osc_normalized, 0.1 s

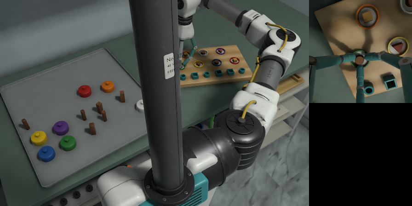R 607 -427 40, 0 0 -100, -94 -34 0, 20, tips 0 -18 199, 14 7 199, -14 7 200. Base. Camera -164 134 836, 59 -33 -74, -49 -87 0

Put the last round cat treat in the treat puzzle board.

[-0.002, 0.006, 0.018, 0.000, 0.000, 0.000, 0.73, 0.000, -0.007, 0.003, 0.000, 0.000, 0.000, 0.000, 0.000, 0.000, 0.000, 0.000, 0.000]
